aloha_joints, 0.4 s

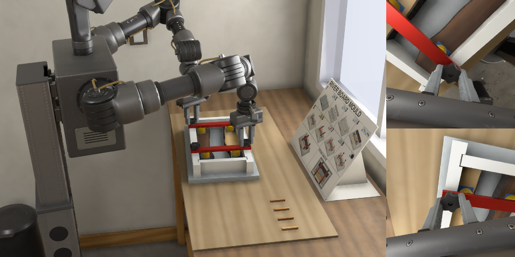R joints 98 -2 -113 69 -71 16 61, 579 -27 989, 0 0 -100, -98 -19 0, 30. L joints 109 26 -125 122 -59 1 -70, 440 208 989, 0 0 -100, -94 -33 0, 30. Torso joints 812. Base. Camera -15 -1609 1904, 22 86 -45, 96 -26 -4
[1.899, 0.462, -2.181, 2.127, -1.034, 0.023, -1.225, 0.28, 1.708, -0.043, -1.972, 1.200, -1.236, 0.276, 1.071, 0.28, 0.812, 0.000, 0.000, 0.000]

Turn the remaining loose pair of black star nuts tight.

[1.924, 0.439, -2.226, 2.125, -0.989, 0.027, -2.208, 0.00, 1.701, -0.041, -1.957, 1.197, -1.247, 0.264, 2.066, 0.00, 0.812, 0.000, 0.000, 0.000]
